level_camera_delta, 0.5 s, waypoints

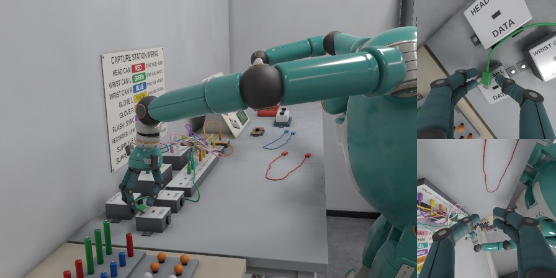R 184 271 1596, -7 67 -74, 92 -25 -30, 23, tips 0 -21 145, 12 19 147, -12 19 147. L -183 411 1037, -16 99 -2, 75 14 65, 31, tips 0 25 145, 12 -23 147, -12 -23 147. Base. Camera 1275, -1 24 97, 100 3 0

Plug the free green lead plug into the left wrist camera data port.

R500500500500499500499t500501499i500500500m500500500 L500506500500500500491t500495500i500505500m500505500 B500500500
